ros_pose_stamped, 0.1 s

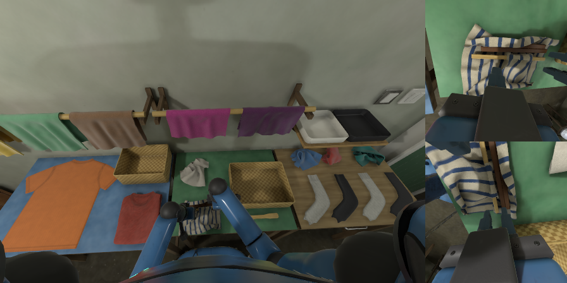R 365 -40 840, 0 -1 -100, 100 3 0, 24. L 327 85 819, 16 -28 -95, -5 -96 27, 0. Base. Head -3 52. Camera 106 -4 1684, 62 -3 -78, -5 -100 0
right_pose: {position: {x: 0.3651, y: -0.0397, z: 0.8404}, orientation: {x: 0.697, y: 0.717, z: -0.002, w: 0.002}}
right_gripper: {position: 0.0240}
left_pose: {position: {x: 0.3272, y: 0.0849, z: 0.8192}, orientation: {x: 0.987, y: -0.015, z: 0.085, w: 0.138}}
left_gripper: {position: 0.0000}
base: {forward: 0.0000, left: 0.0000, turn_left: 0.000}
head: {pan: -0.053, tilt: 0.900}

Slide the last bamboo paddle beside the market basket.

right_pose: {position: {x: 0.3648, y: -0.0404, z: 0.8383}, orientation: {x: 0.697, y: 0.717, z: 0.000, w: 0.001}}
left_pose: {position: {x: 0.3271, y: 0.0844, z: 0.8176}, orientation: {x: 0.987, y: -0.015, z: 0.085, w: 0.138}}
base: {forward: -0.0001, left: 0.0000, turn_left: 0.000}
